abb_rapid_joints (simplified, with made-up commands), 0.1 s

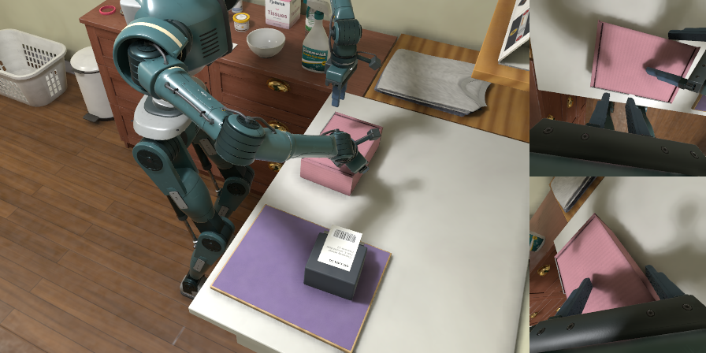R joints 85 35 -115 83 -50 28 -30, 531 -64 76, 15 66 -73, 77 -54 -33, 92. L joints 108 17 -116 93 -73 69 54, 460 44 183, 0 0 -100, -25 -97 0, 28. Torso joints 453. Base. Camera 560 -1064 1027, -19 66 -73, 96 27 -1
T_ROB_R: MoveAbsJ [84.5,34.5,-115.5,83.0,-49.7,27.8,-29.9], v10, fine, tool0;
T_ROB_R: g_MoveTo 91.8;
T_ROB_L: MoveAbsJ [107.7,16.7,-116.0,92.6,-72.8,69.3,54.5], v10, fine, tool0;
T_ROB_L: g_MoveTo 28.5;
Set_torso [453.4];
Set_base [0.0,0.0,0.0];

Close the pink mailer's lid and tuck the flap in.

T_ROB_R: MoveAbsJ [89.0,39.6,-116.0,87.5,-48.9,28.8,-28.5], v300, fine, tool0;
T_ROB_L: MoveAbsJ [107.3,15.5,-115.7,91.0,-72.5,69.6,54.1], v80, fine, tool0;
Set_torso [454.8];
Set_base [0.1,0.0,0.0];
